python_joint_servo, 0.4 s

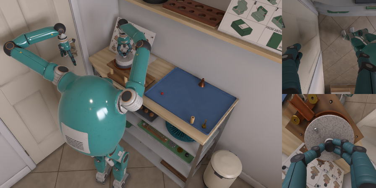R joints 124 20 -95 55 -57 87 112, 503 69 218, 0 1 -100, -57 82 1, 16, tips 0 -17 144, 12 16 146, -12 16 146. L joints 80 121 -50 131 -57 94 -74, 251 378 239, 0 -1 -100, -35 -94 1, 126, tips 0 75 145, 12 -74 147, -12 -74 147. Torso joints 481. Base. Camera -657 -621 1198, 62 30 -73, 43 -90 0
right.servo_j([2.166, 0.351, -1.660, 0.961, -0.989, 1.521, 1.956])
right.gripper.move(0.016)
right.move_thumb(0.000, -0.017, 0.144)
right.move_index(0.012, 0.016, 0.146)
right.move_middle(-0.012, 0.016, 0.146)
left.servo_j([1.399, 2.110, -0.869, 2.293, -0.996, 1.637, -1.295])
left.gripper.move(0.126)
left.move_thumb(0.000, 0.075, 0.145)
left.move_index(0.012, -0.074, 0.147)
left.move_middle(-0.012, -0.074, 0.147)
torso.move(0.481)
base.move(0.000, 0.000, 0.000)

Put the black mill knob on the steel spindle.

right.servo_j([2.217, 0.354, -1.761, 0.988, -0.898, 1.464, 2.756])
right.gripper.move(0.001)
right.move_thumb(0.000, 0.009, 0.131)
right.move_index(0.012, -0.005, 0.137)
right.move_middle(-0.012, -0.005, 0.137)
left.servo_j([1.400, 2.110, -0.868, 2.293, -0.996, 1.638, -1.295])
